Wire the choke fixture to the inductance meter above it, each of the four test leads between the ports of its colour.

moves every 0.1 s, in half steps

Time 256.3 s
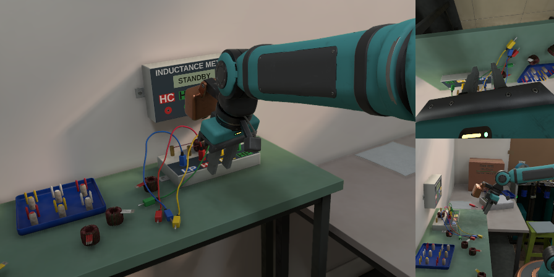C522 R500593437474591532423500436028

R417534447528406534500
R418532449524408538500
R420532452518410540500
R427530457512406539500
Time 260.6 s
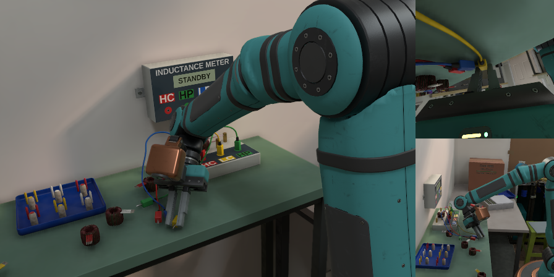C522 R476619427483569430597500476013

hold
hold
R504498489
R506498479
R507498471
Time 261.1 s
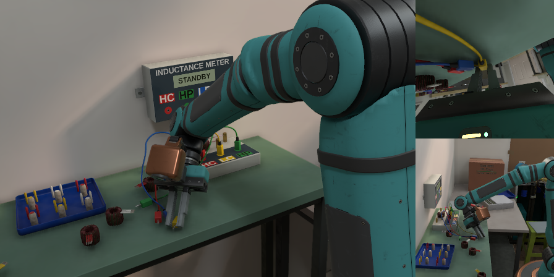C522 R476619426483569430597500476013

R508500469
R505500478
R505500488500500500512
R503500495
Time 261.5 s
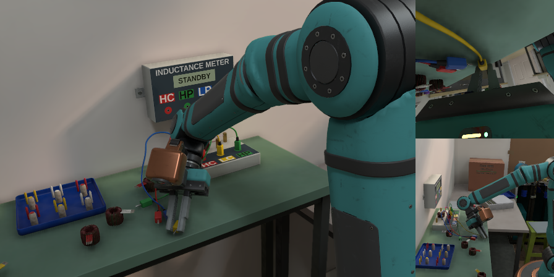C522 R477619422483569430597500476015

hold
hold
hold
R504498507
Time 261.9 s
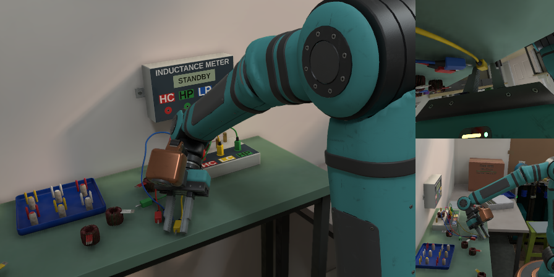C522 R477619422483569430597500476025

R506498513
R507498520
R507498520
R506498516
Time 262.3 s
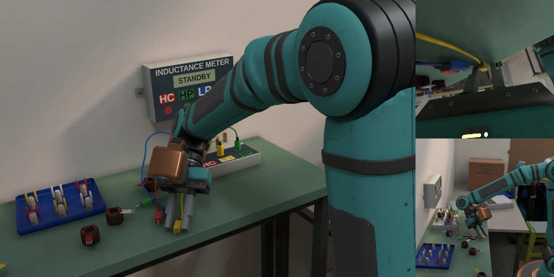C522 R478619425483569430597500476025

hold
hold
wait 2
R505498503503500500500
R505498506
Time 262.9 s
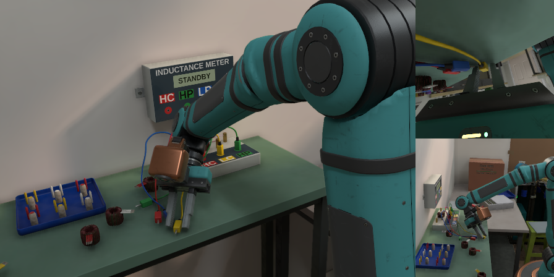C522 R478619426483569430597500476025

hold
hold
hold
R503500500500500500475
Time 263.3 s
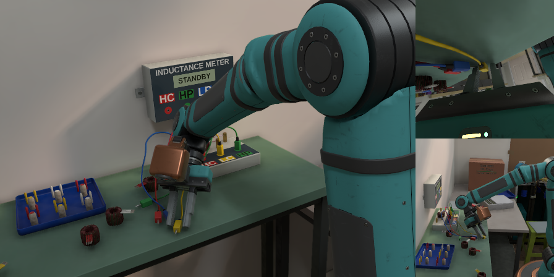C522 R478619426483570431597500476025

hold
hold
hold
hold
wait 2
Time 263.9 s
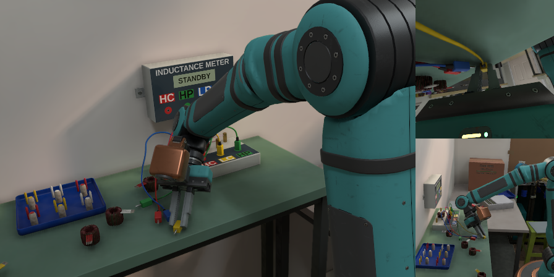C522 R478619427483570430597500476013

R503484503501504502500
R505468506501508502500
R506450510501524502500
R507446515500540500500
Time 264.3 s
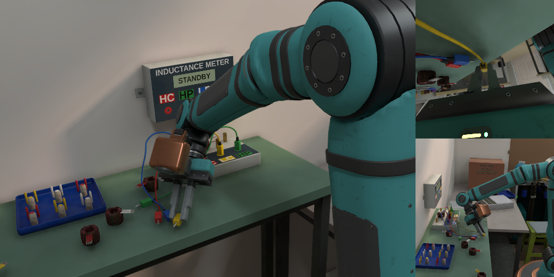C522 R479614428478570432595500469013

R509452516500564500500
R509464516500584500500
R509472516501598502500
R508474519501604502500
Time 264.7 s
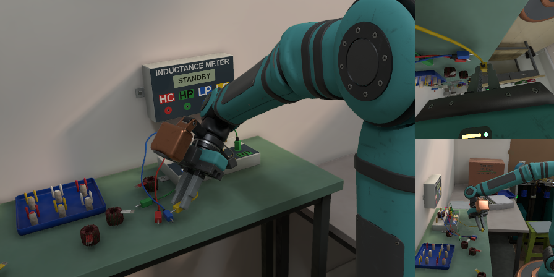C522 R479609430451570448573500431013

R508476519501608502500
R510476521501610502500
R514472522501610502500
R519462529502610499500
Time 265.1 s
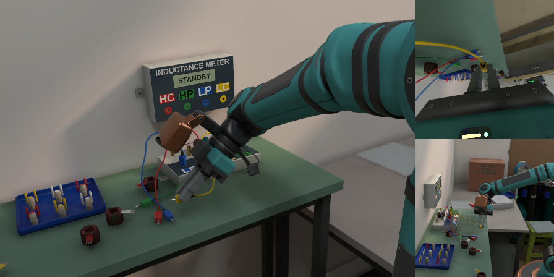C522 R480605434431570484522500402013

R535436544502608496500
R549410561501604492500
R563386575500598487500
R571374584498594486500
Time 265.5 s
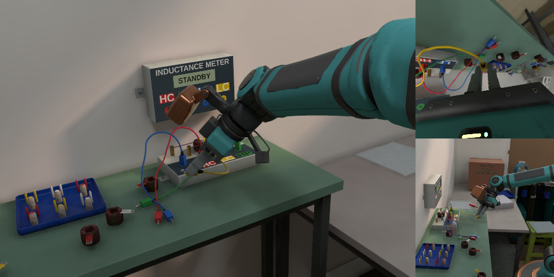C522 R488592443436574522467499406013

R576374593497588487500
R581382602498582491500
R586408618500572494500
R591434630504562499500
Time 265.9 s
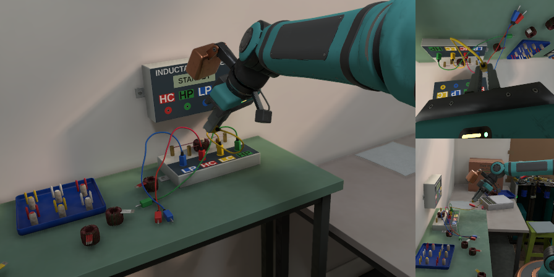C522 R500574459454577544430500429013

R596464642508548504500
R594486646511538507500
R591502648514532507500
R581510649512528505500
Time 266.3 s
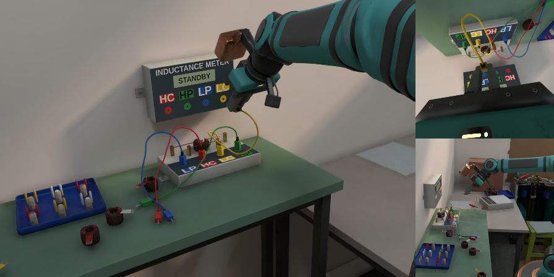C522 R514572482463573557416500445013

R557518645511524504500
R527524637508518504500
R493530626
R472530610
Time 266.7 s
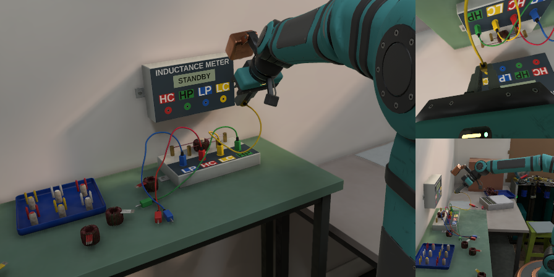C522 R518576503467570563412500453013

R465524589
R470518564
R483508538
R493504519
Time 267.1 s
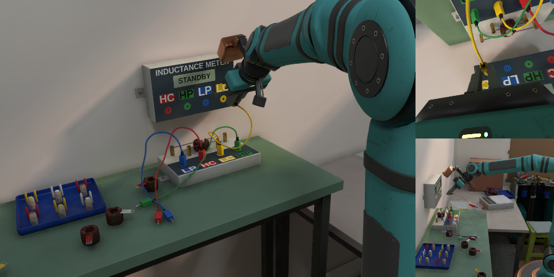C522 R513578513467570563411500454013

hold
hold
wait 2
R498498507
R494498515
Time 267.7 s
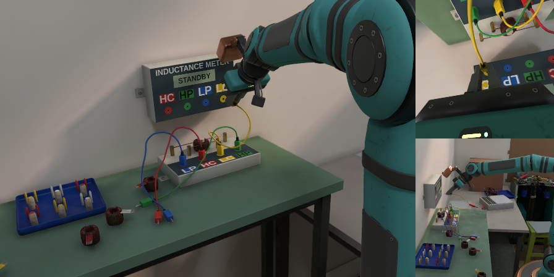C522 R513579514467570563411501454013

R491498521
R491498523
R493498519501500502500
R494498518
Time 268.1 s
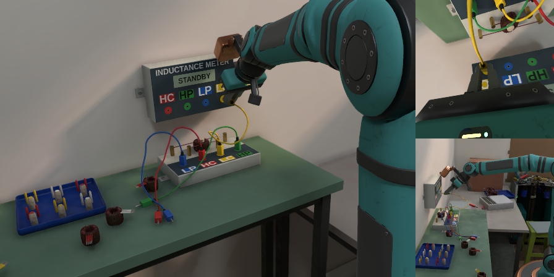C522 R511578517467570563411500454013

R491500521
R489500525504500502500
R486500530505500503500
R487500532
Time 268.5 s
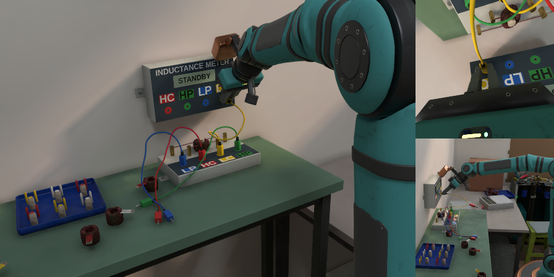C522 R509579520467569564411500453013

R491500526
R494500521504500502500
hold
hold
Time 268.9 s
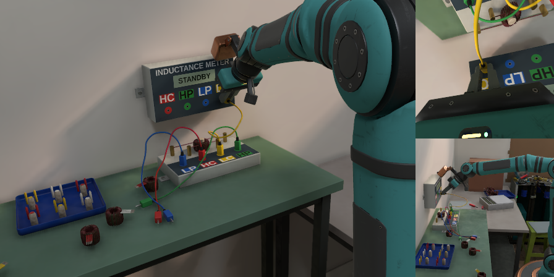C522 R509579521466569564412500453013

hold
R499500508503500500500
R504498499499500498500
R505498496
R505498496
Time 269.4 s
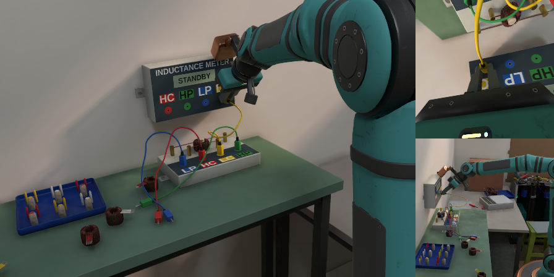C522 R509579521466569564412500453013

hold
hold
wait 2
R503498497499500498510
R503498497499500498509
